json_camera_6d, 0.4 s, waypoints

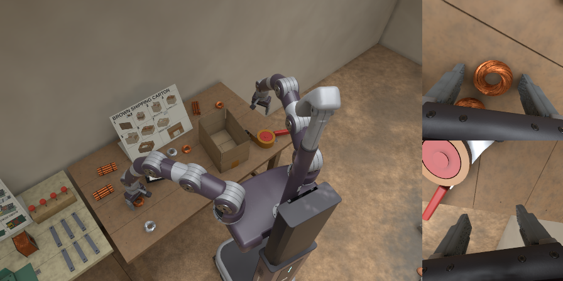R 284 -179 1828, 7 48 88, -89 -36 27, 72. L -376 314 1641, 2 63 78, -56 65 -51, 86. Base. Camera 1494, -1 -62 -78
{"right": {"position": [0.284, -0.179, 1.828], "rotation": [-0.450, 0.799, -0.400, -0.890, -0.365, 0.272], "gripper": 0.072}, "left": {"position": [-0.376, 0.314, 1.641], "rotation": [0.826, 0.428, -0.366, -0.563, 0.651, -0.510], "gripper": 0.086}, "base": [0.000, 0.000, 0.000]}

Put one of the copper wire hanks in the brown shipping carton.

{"right": {"position": [0.283, -0.179, 1.828], "rotation": [-0.450, 0.798, -0.401, -0.890, -0.365, 0.272], "gripper": 0.072}, "left": {"position": [-0.375, 0.313, 1.641], "rotation": [0.826, 0.433, -0.360, -0.563, 0.650, -0.510], "gripper": 0.050}, "base": [0.000, 0.000, 0.000]}
